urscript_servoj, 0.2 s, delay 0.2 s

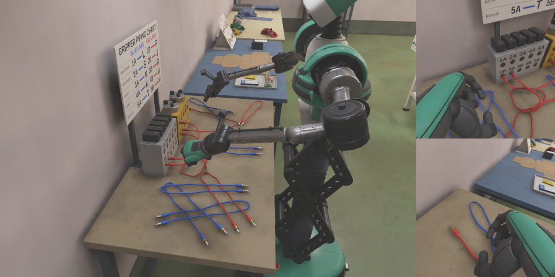R joints 31 50 -46 94 11 -81 129, 540 -371 85, 45 6 -89, 12 -99 0, 14, tips 17 26 106, 17 66 107, 6 43 74, -10 40 66, -22 39 60. L joints 70 92 -91 111 107 -27 11, 433 322 180, -1 -49 -87, -100 3 -1, 13, tips 18 -27 106, 17 -67 108, 6 -43 74, -10 -40 66, -22 -39 59. Torso joints 390. Base. Camera 241 1202 818, 15 -84 -53, -99 -17 0
servoj([0.5426, 0.8680, -0.8086, 1.6440, 0.1845, -1.4224, 2.2572]) # right
rq_move(218) # right
set_thumb([0.017, 0.026, 0.106]) # right
set_index([0.017, 0.066, 0.107]) # right
set_middle([0.006, 0.043, 0.074]) # right
set_ring([-0.010, 0.040, 0.066]) # right
set_little([-0.022, 0.039, 0.060]) # right
servoj([1.2273, 1.6036, -1.5821, 1.9366, 1.8598, -0.4635, 0.2006]) # left
rq_move(220) # left
set_thumb([0.018, -0.027, 0.106]) # left
set_index([0.017, -0.067, 0.108]) # left
set_middle([0.006, -0.043, 0.074]) # left
set_ring([-0.010, -0.040, 0.066]) # left
set_little([-0.022, -0.039, 0.059]) # left
set_torso([0.390])
set_base([0.000, 0.000, 0.0000])

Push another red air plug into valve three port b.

servoj([0.6647, 0.5819, -0.8109, 1.3391, 0.0453, -1.6486, 2.4774]) # right
rq_move(223) # right
set_thumb([0.017, 0.028, 0.106]) # right
set_index([0.017, 0.067, 0.107]) # right
set_ring([-0.010, 0.040, 0.065]) # right
set_little([-0.021, 0.039, 0.060]) # right
servoj([1.2257, 1.6024, -1.5839, 1.9359, 1.8607, -0.4608, 0.1990]) # left
rq_move(219) # left
set_torso([0.391])
set_base([0.000, 0.000, 0.0001])
